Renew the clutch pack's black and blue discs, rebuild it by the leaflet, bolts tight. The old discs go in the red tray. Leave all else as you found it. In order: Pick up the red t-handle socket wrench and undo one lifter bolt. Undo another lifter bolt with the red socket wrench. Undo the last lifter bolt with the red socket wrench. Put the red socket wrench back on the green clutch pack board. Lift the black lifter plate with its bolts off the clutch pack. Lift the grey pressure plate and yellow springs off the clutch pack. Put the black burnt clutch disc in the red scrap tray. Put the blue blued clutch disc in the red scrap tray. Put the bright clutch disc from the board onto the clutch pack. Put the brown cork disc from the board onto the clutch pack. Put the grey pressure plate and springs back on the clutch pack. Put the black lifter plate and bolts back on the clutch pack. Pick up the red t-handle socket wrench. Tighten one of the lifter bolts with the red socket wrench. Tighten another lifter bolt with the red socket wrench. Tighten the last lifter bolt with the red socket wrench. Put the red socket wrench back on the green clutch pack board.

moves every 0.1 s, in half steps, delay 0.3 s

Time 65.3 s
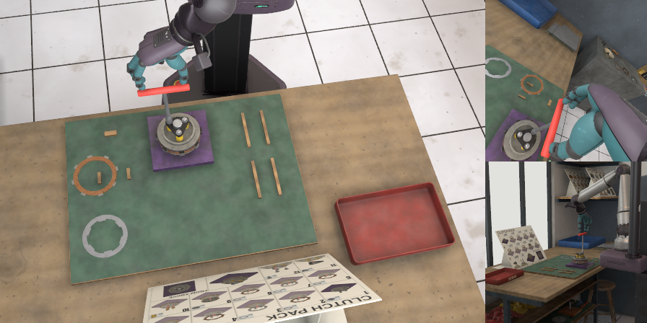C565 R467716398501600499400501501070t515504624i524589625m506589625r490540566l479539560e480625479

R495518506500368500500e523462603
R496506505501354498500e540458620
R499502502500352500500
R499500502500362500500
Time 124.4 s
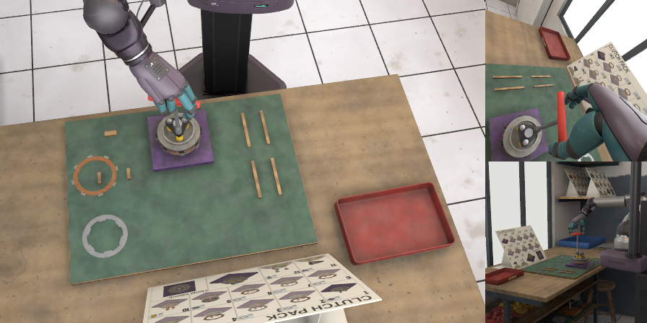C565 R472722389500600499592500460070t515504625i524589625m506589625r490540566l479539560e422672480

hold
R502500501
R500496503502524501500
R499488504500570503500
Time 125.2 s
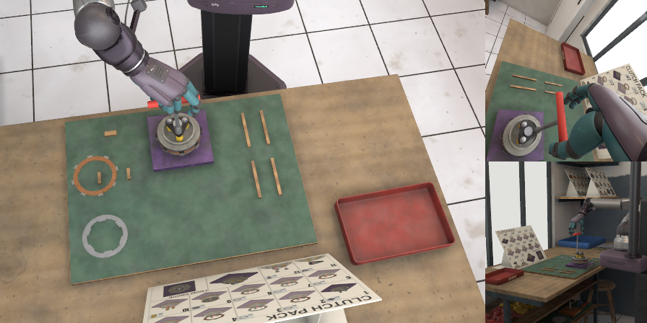C565 R473722389500600501593500464070t515504625i524589625m506589625r490540566l479539560e423671481

R500480506497622500500e680336541
R500486506497616500500e696360516
R500492506497610500500e712384493
R502496507497608500500e711412476
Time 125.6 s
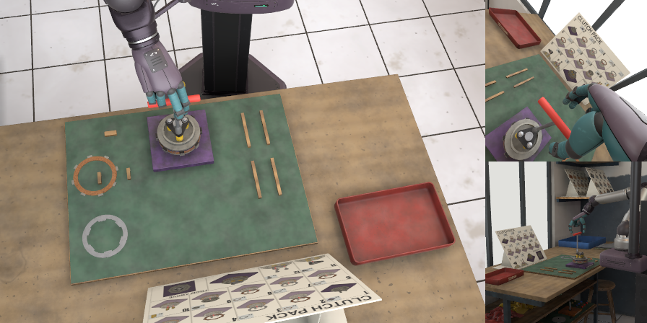C565 R472718390500600501544501410070t515504625i524589625m506589625r490540566l479539560e438646496

R502496507499608502500
R500492506499606502500
R500490503497608500500
R500492503499620502500e503508437
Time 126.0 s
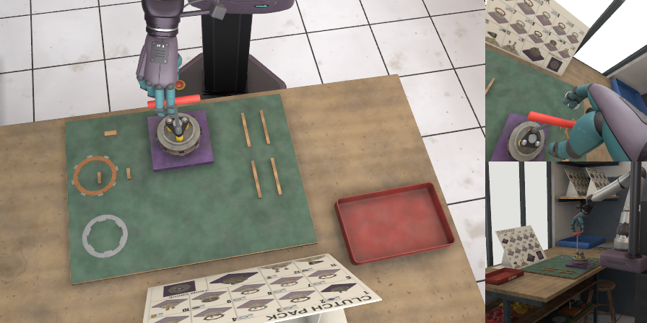C565 R472717391501600501474502403070t515504625i524589625m506589625r490540566l479539560e478623495

R500496503499634502500e471522407
R502498501500646503500
R504500501500650503500
R506510502503652503500e470556355
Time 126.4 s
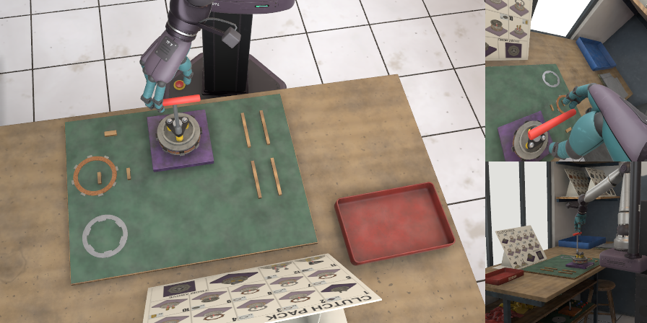C565 R473716391502600501428502430070t515504625i524589625m506589625r490540566l479539560e485621490

R507522504505636504500e477560369
R505534504506558502500e484536429
R499538504503466503500e493500505
R495528506502394501500e501470571
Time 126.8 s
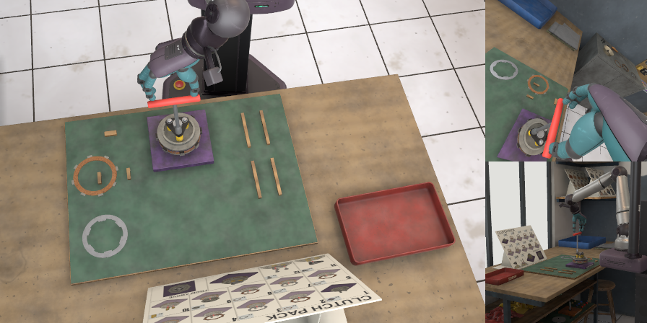C565 R473716391501600498401502516070t515504625i524589625m506589625r490540566l479539560e478629466

R495514506500362500500e508456606
R497506503500350500500e516456621
R497502500500350500500
R497500500500360500500
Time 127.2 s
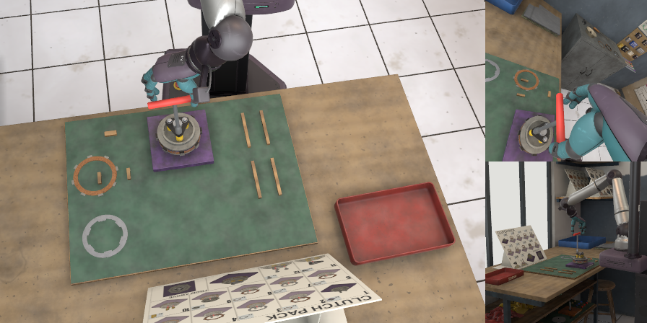C565 R473721391500600499401500512070t515504625i524589625m506589625r490540566l479539560e478629467

R497500500499370502500e497488578
R498500499499380502500
R497500497497388500500e396528549
R495498496496392499500
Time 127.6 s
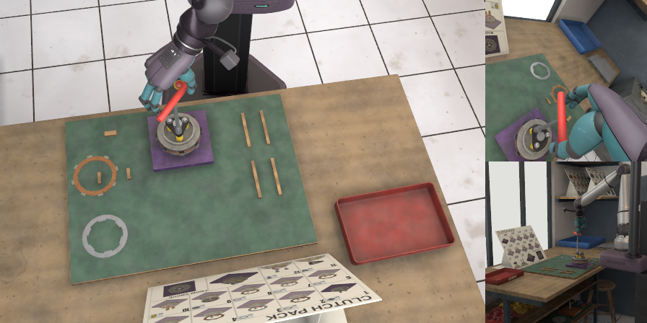C565 R473722391501600501424502435070t515504625i524589625m506589625r490540566l479539560e480623485

R494492495496394499500
R494490495494392498500e302616530
R497490495497390497500e319636510
R501494496497382497500e334658483
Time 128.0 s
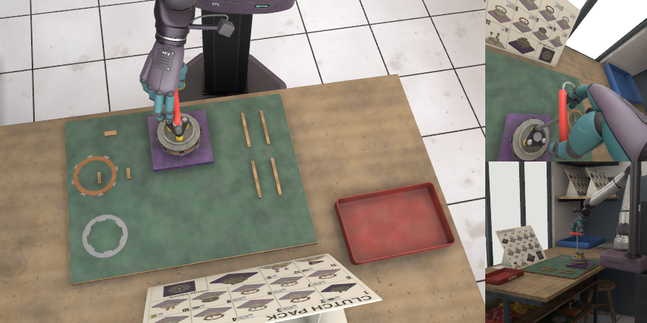C565 R473723391500600502479502402070t515504625i523589625m506589625r490540566l479539560e468626493

R503498497498374499500
R503500497498364499500
R504500498498356499500
R506500500500376497500
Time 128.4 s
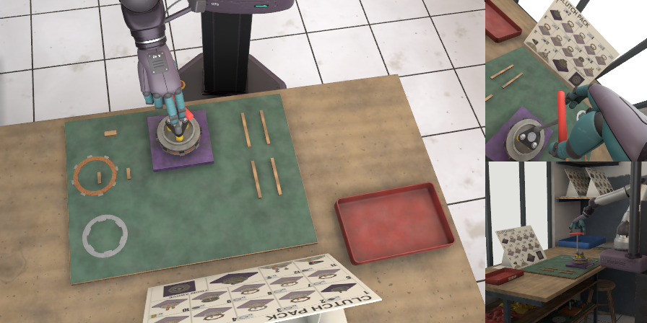C565 R472722390500600501539501408070t515504625i524589625m506589625r490540566l479539560e437646496

R506500500500418497500
Re497534461
hold
hold
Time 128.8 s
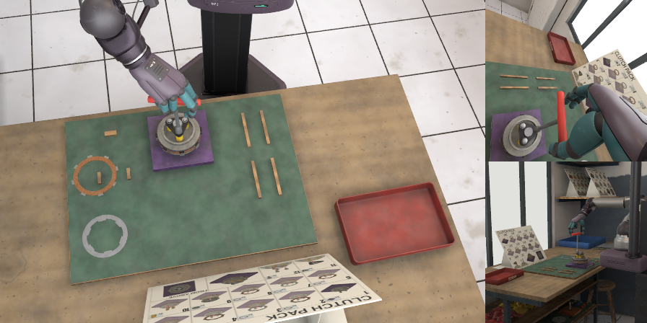C565 R472722389500600500592500460070t515504625i524589625m506589625r490540566l479539560e422671482

hold
hold
R503500503500522500500t500505500i500494500m500494500
R502500504500546500500t500511500i500488500m500488500
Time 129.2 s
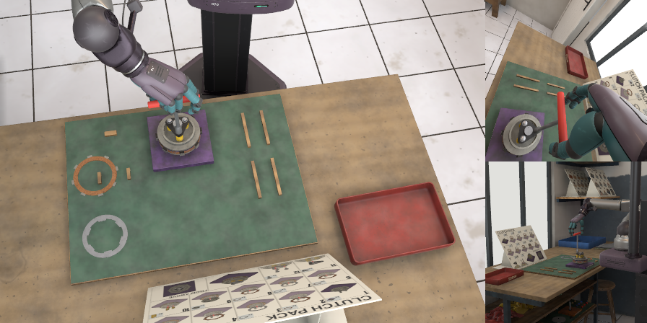C565 R473722389501600500597499476070t515504625i524589625m506589625r490540566l479539560e422676477

R502498504502564501500t500511500i500488500m500488500
R502498504500572500500t500510500i500488500m500488500e516440565
R503498503500574500500t500510500i500488500m500488500
R502500504499576502500t500509500i500489500m500489500
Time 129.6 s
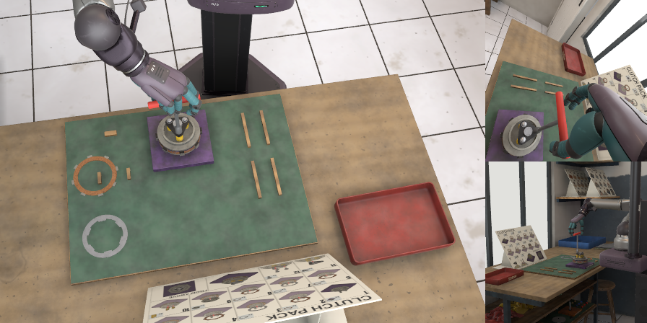C565 R473722389501600500594499467060t515509625i524583625m506584625r490540566l479539560e422674480

R503498505499576502500t500510500i500495500m500495500
R503500505499576502500t500501500
R505500504498572499500t500507498i500495499m500496499r500500499l500500499e582396533
R502500504498566499500t500505500i500495500m500495500r500500501l501500500
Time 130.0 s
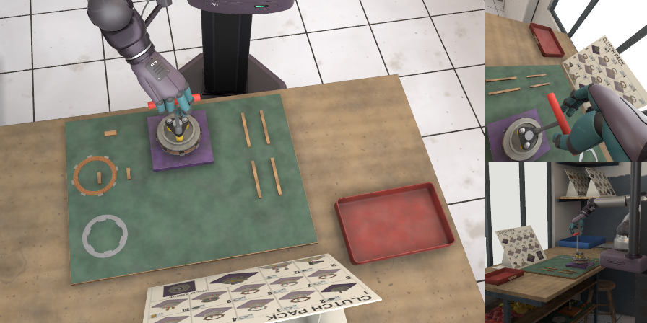C565 R473722389500600501573500432032t515521625i524568625m506568625r490540566l479539560e426662489

R502498504498548499500r500500501
R500498503i500496500m500496500r500500501
Rt500504500i500495500m500495500
Rt500505500i500495500m500495500
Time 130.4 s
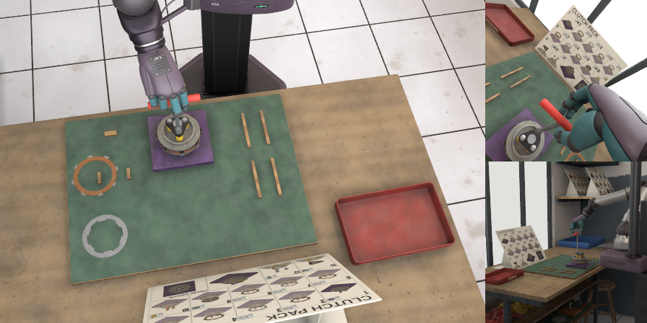C565 R473722390500600500536500407018t515529624i524562625m506563625r490540566l479539560e441642496

Rt500506500i500495500m500495500
Rt500502500i500499500m500499500
Rt500509497i499496498m500497498r500500498l500500499
Rt501516494i498494497m499494497r500500497l500500497
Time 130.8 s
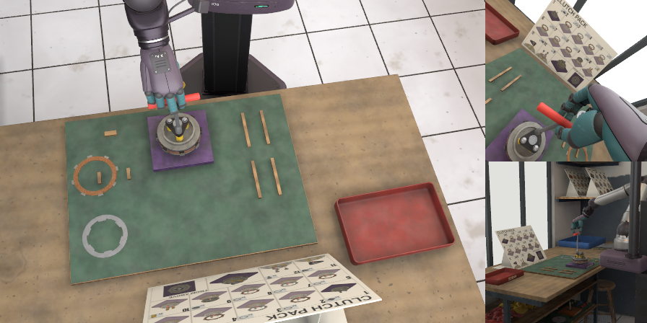C565 R473722390501600500528500404012t515532625i524559626m506559625r490540567l479539560e444640496

Rt502519493i498492497m499492496
Rt502517494r500500497l501500497
Ri499490497m500491496r500500497l501501497
Rr500500497
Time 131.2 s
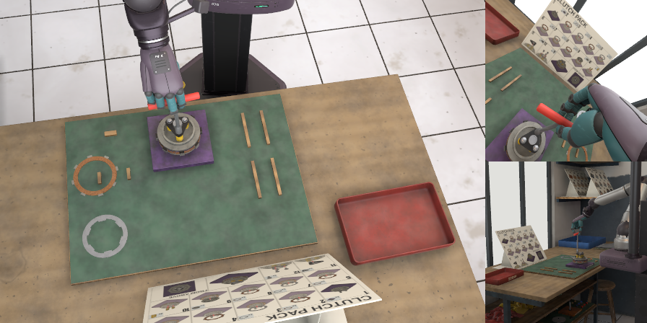C565 R473722390500600500529500404009t515533625i524558625m506558625r490540565l479539559e444640496

Rr500500497l500500498
Rr500500497l500500498
hold
hold
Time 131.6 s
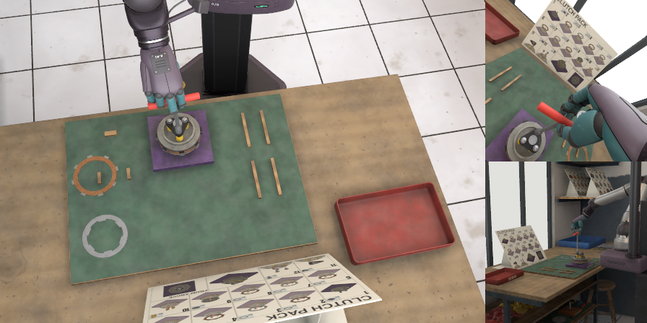C565 R473722390500600500529500404007t515535624i524557625m507557625r490540561l479540555e444640496

Rr500501498l500501498
R502494501
R502488501
R502478501r499501499l500501499
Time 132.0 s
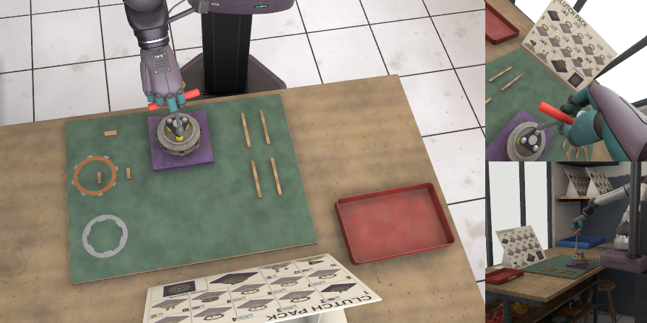C565 R473722390500600500529500404000t516539623i524554625m506554624r490540559l479540553e444640496

R500468503
R500468503
R500476503t501511496i498493497r500502499
hold
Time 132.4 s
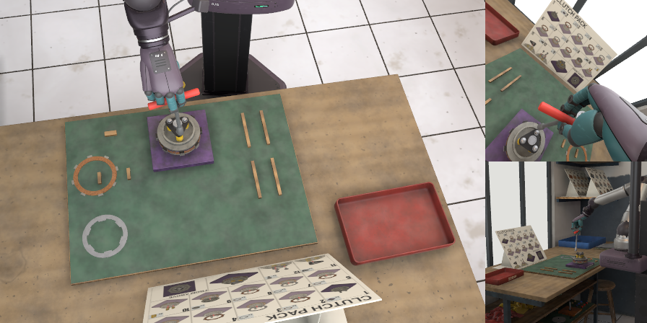C565 R473721390500600500529500404000t516539623i524554625m506554624r490541557l479541551e444640497

hold
hold
hold
R504498508502526501500
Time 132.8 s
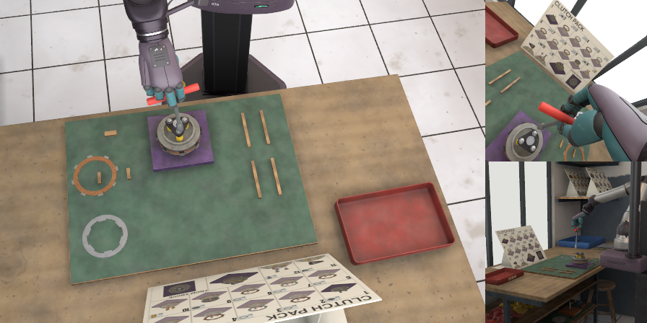C565 R473717390500600500529500404000t516539623i523554624m506554624r490543556l478541551e445639498

R506498515503554500500
R510498522504576501500e665402503
R511500525506584500500
R511500525506588500500
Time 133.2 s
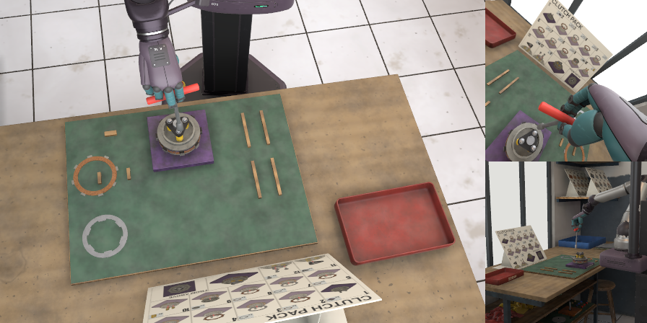C565 R473717390500600501522500403000t516539623i523554624m506554624r490543556l478541551e446638498

R509498523504590501500
R509494523504590501500
R506492524503590503500
R505494522503588503500
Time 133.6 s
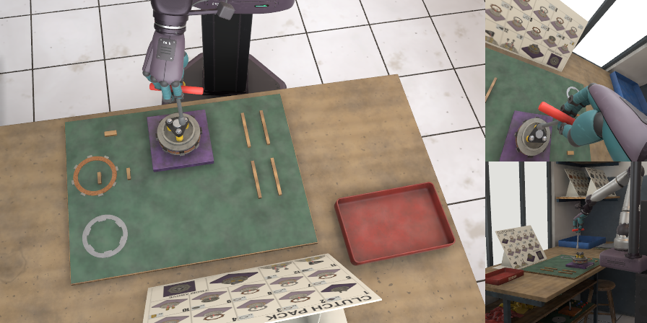C565 R475718394502600504470505405000t516539623i523554624m506554624r490543556l478541551e481622497

R502498520503580503500
R501506514502558501500
R501514508502534501500e474508475
R500518506t500511497m499494498e474508481
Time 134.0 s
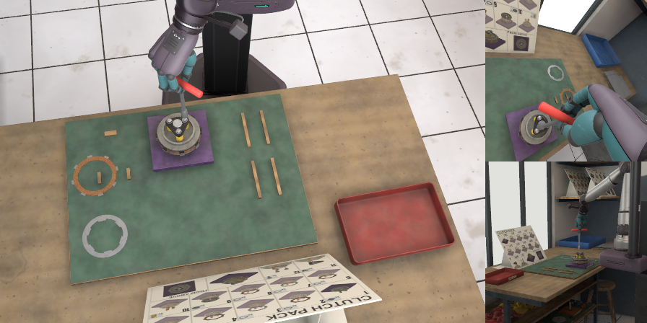C565 R477717397503600505432506427000t516539623i523554624m506554624r490543556l478541551e489620495

R500520503501506498500e476506482
R500522503
R500522503
R500516503
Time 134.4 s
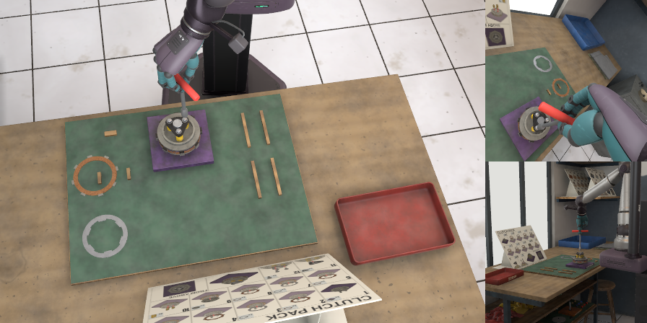C565 R477719399504600505419506442000t515539623i523554624m506554624r490543556l478541551e486621491

hold
hold
hold
hold
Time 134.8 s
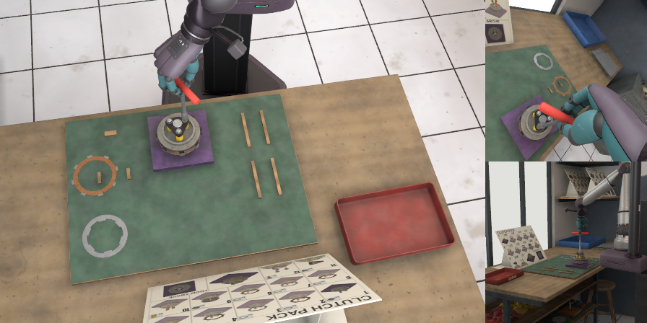C565 R477723399504600505419507442000t515539623i523554624m506554624r490543556l478541551e484622488

hold
R499498502
R496498502
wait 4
R499500502501500498500t500512496i498492498m500493497
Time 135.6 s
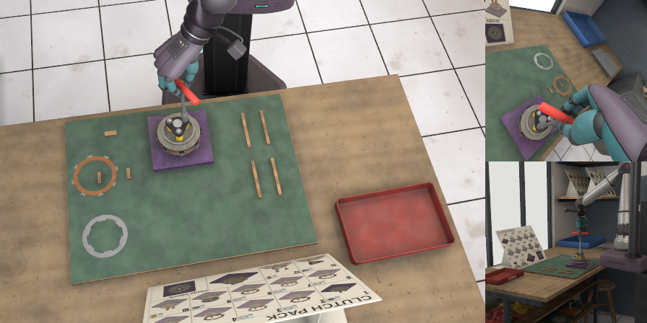C565 R477723399504600506419507442000t515539623i523554624m506554624r490543556l478541551e484622488

R497500500504500498500
hold
hold
hold
hold
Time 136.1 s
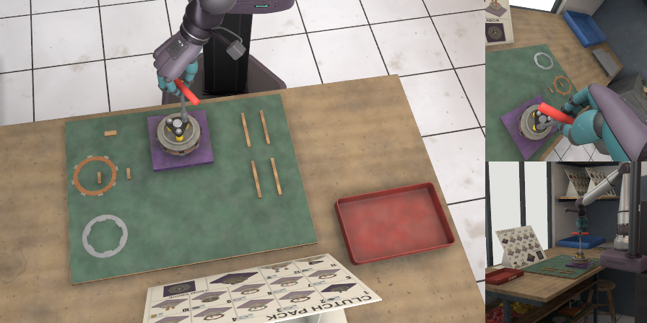C565 R477723399505600506419508442000t515539624i523554625m506553624r490543556l478541551e483622488

R499498502497502500500
R497500503497504500500
hold
hold
hold
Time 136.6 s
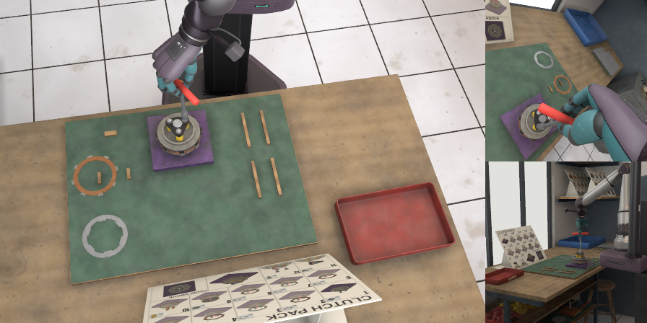C565 R477723398505600507419508443000t515539624i523553625m506553625r490543556l478541551e482622487

hold
R499500502
R499502502
R500504503
R500506503
hold
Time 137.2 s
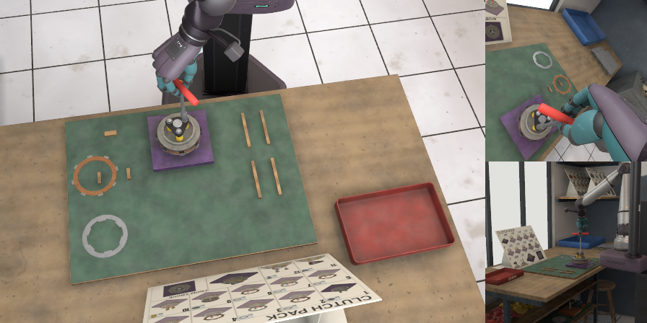C565 R476724399505600506418508444000t515539624i523553625m506553625r490543556l478541551e482622487

hold
hold
R499498502
hold
